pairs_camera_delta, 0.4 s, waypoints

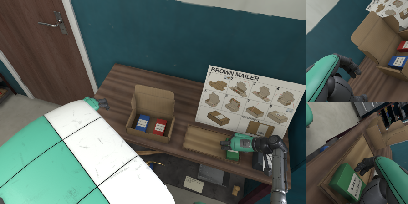R 371 214 999, 5 27 96, -98 -16 9, 71, tips 15 4 124, 24 90 125, 6 90 125, -10 40 66, -21 39 59. L -230 45 958, 23 21 95, -69 73 0, 43, tips 15 -17 124, 23 -75 125, 6 -76 125, -10 -40 66, -21 -39 60. Base. Camera 1737, -1 -61 -79

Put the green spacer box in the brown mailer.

R: position x=+1 y=+4 z=+5 rotation rx=+0.0 ry=+0.1 rz=+0.0 grip=-3 thumb thumb_x=+0 thumb_y=+3 thumb_z=+0 index index_x=+0 index_y=-3 index_z=+0 middle middle_x=+0 middle_y=-3 middle_z=+0 ring ring_x=+0 ring_y=+0 ring_z=+0 little little_x=+1 little_y=+0 little_z=+0 | L: grip=-1 thumb thumb_x=+0 thumb_y=+0 thumb_z=+0 index index_x=+0 index_y=+1 index_z=+0 middle middle_x=+0 middle_y=+1 middle_z=+0 ring ring_x=+0 ring_y=+0 ring_z=+0 little little_x=+0 little_y=+0 little_z=-1 | base forward=+0 left=+0 turn_left=+0.0
